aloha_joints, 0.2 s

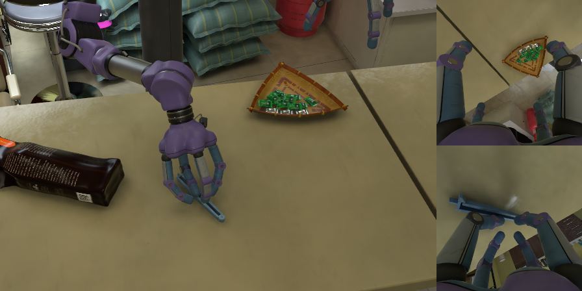R joints 17 28 88 44 -89 45, 690 -503 863, 50 -18 -85, 80 -29 53, 37, tips 0 -28 178, 29 0 179, 0 29 178, -28 0 178. L joints 78 -23 36 61 -155 150, 729 -26 1154, 0 0 -100, -46 -89 0, 195, tips 0 110 179, 110 0 179, 0 -110 179, -110 0 179. Camera 1285 -1109 1848, -48 53 -70, 73 69 3
[1.368, -0.410, 0.631, 1.068, -2.706, 2.616, 1.00, 0.000, 0.110, 0.179, 0.110, 0.000, 0.179, 0.000, -0.110, 0.179, -0.110, 0.000, 0.179, 0.293, 0.494, 1.542, 0.771, -1.559, 0.789, 0.19, 0.000, -0.028, 0.178, 0.029, 0.000, 0.179, 0.000, 0.029, 0.178, -0.028, 0.000, 0.178]

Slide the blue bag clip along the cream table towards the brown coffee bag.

[1.370, -0.410, 0.627, 1.064, -2.701, 2.612, 1.00, 0.000, 0.110, 0.179, 0.110, 0.000, 0.179, 0.000, -0.110, 0.179, -0.110, 0.000, 0.179, 0.291, 0.494, 1.537, 0.765, -1.554, 0.784, 0.25, 0.000, -0.039, 0.183, 0.029, 0.000, 0.179, 0.000, 0.029, 0.179, -0.029, 0.000, 0.178]
